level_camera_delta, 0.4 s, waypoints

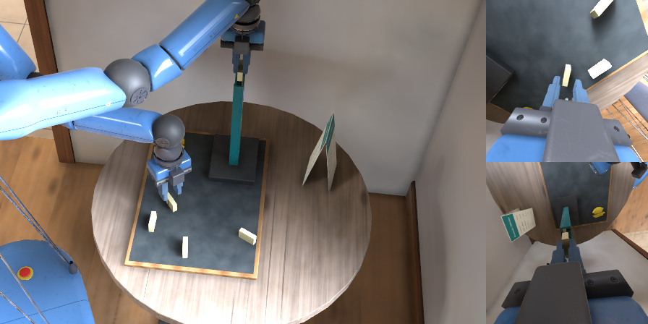R 58 1213 1261, 0 100 0, -100 0 7, 11. L -103 1502 1112, -1 100 0, -84 -1 -54, 28. Base. Camera 1577, 4 78 63, 100 -5 0

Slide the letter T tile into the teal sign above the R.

R499512500500500500489 L500525500 B500500500
